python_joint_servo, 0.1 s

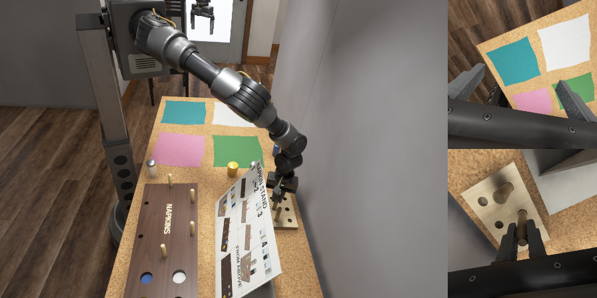R joints 72 61 -122 65 -42 10 46, 428 -621 87, 0 0 -100, -82 58 0, 15. L joints 128 43 -119 129 -72 20 -152, 420 290 447, 0 0 -100, 57 -82 0, 110. Torso joints 932. Base. Camera -81 -1175 934, 32 69 -65, 92 -37 6
right.servo_j([1.249, 1.062, -2.128, 1.132, -0.733, 0.174, 0.807])
right.gripper.move(0.015)
left.servo_j([2.235, 0.746, -2.080, 2.258, -1.249, 0.346, -2.657])
left.gripper.move(0.110)
torso.move(0.932)
base.move(0.000, 0.000, 0.000)

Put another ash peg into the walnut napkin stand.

right.servo_j([1.320, 1.088, -2.115, 1.202, -0.807, 0.142, 0.818])
right.gripper.move(0.000)
left.servo_j([2.234, 0.746, -2.081, 2.256, -1.249, 0.346, -2.659])
